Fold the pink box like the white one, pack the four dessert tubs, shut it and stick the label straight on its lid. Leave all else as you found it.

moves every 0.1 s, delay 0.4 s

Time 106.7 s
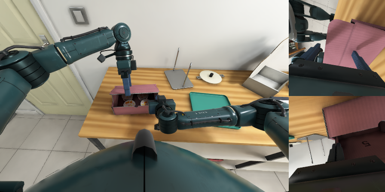C549 R514608346492543590400498493002e593573296 L484588336506590458492543590102e422543311 E500549

hold
hold
hold
hold
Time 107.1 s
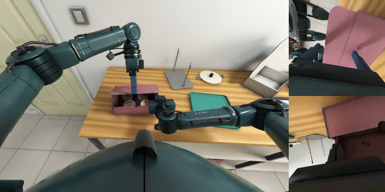C549 R515608346492543590400498493002e593573296 L488588338504589455492545589102e430542313 E500549

L499500501
hold
hold
hold
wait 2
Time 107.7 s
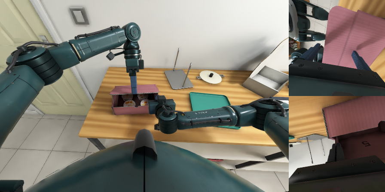C549 R515608346492543590400498493002e593573296 L488589338504589455492545589102e430542313 E500549

hold
L500509497500501500500
R500502500498500500512 L500516495500502500500
L499514497
R500501501499500500500
hold
R501498499
R503491488498501500500
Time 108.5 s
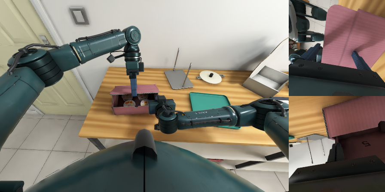C549 R515608346492544590400498493005e593573296 L488592337503589455494545589102e429544313 E500549

R507484480495501500500
R517487487485500501500e521481497
R528495500475499502500e533469493
R533500511470498503500e535465489
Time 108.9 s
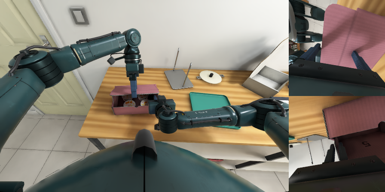C549 R515609346492544589400498492014e593573296 L488593337503589455494545589102e429544313 E500549

R531503515469497504500e529469488
R524504521471493505500e518473493
R513503527474489506500
R494501535481484508500
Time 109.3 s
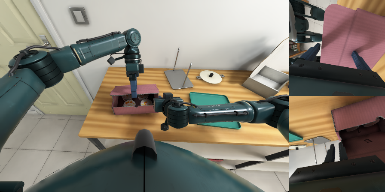C549 R522604341492562578400495493014e601565294 L488593337503589455494545589102e429544313 E500549

R476500540489480509500
R468500542493478509500
R468501541495478509500
R470501538496479509500
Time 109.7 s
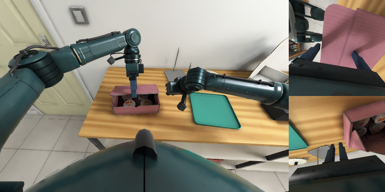C549 R532605350481587546402485487014e610554291 L488593337503589455494545589102e429544313 E500549

R471502535496480509500
R468508529498481509500
R462517522501483509500
R459525513504486509500
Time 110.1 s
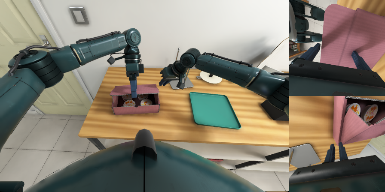C549 R520604368459587526413470462014e597555301 L488593337503589455494545589102e429544313 E500549

R459530505506489508500
R468528497506493506500
R479519491505495504500
R490510491
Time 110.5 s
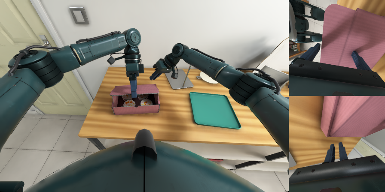C549 R507607381442581511431458441014e575559309 L488593337503589455494545589102e429544313 E500549

hold
hold
hold
L500503504
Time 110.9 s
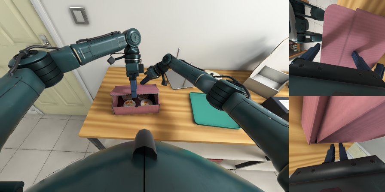C549 R493617381433574509443457430014e563566309 L488593337503589455494545589102e429544313 E500549

L499505507
L499507506504499500500
L499509504509499501500
L499512504514499501500
